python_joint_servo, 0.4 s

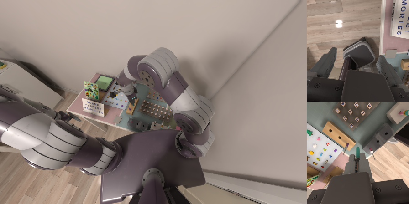R joints -40 25 21 94 -1 39 106, 378 76 244, 2 0 -100, -90 -43 -2, 11. L joints 52 13 25 113 0 28 -4, 262 445 235, 0 1 -100, 74 -68 0, 94. Torso joints 779. Base. Camera 7 -8 857, 49 -8 -87, -15 -99 0
right.servo_j([-0.703, 0.441, 0.359, 1.634, -0.026, 0.689, 1.849])
right.gripper.move(0.011)
left.servo_j([0.901, 0.229, 0.444, 1.964, -0.003, 0.497, -0.070])
left.gripper.move(0.094)
torso.move(0.779)
base.move(0.000, 0.000, 0.000)

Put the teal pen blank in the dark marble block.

right.servo_j([-0.841, 0.387, 0.460, 1.875, -0.017, 0.405, 1.983])
right.gripper.move(0.000)
left.servo_j([0.900, 0.207, 0.492, 1.934, -0.003, 0.499, -0.070])
torso.move(0.781)
